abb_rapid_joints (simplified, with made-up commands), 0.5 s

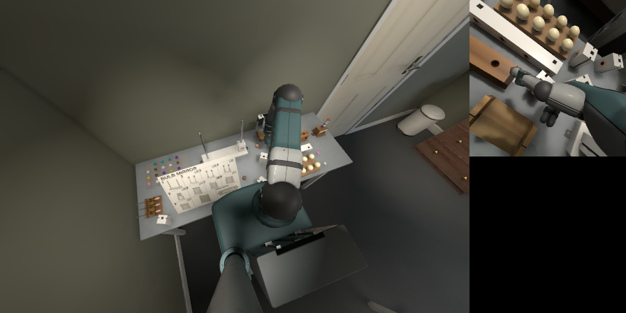R joints 27 73 83 24 161, 546 -257 96, 59 -9 -80, -79 12 -60, 0, tips 108 38 71, 20 37 112, 5 40 110. Torso joints 875. Base. Head -18 62. Camera 2 153 1028, 45 -14 -88, -31 -95 0
MoveAbsJ [27.5,73.4,82.6,24.4,161.4], v10, fine, tool0;
g_MoveTo 0.0;
Set_thumb [107.8,37.6,71.2];
Set_index [20.0,36.8,111.6];
Set_middle [5.1,39.6,109.7];
Set_torso [875.0];
Set_base [0.0,0.0,0.0];
Set_head [-17.9,62.0];

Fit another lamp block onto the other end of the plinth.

MoveAbsJ [27.5,81.2,74.7,24.2,161.3], v100, fine, tool0;
g_MoveTo 0.5;
Set_thumb [107.9,37.5,71.0];
Set_index [20.0,36.7,111.6];
Set_middle [5.0,39.5,109.7];
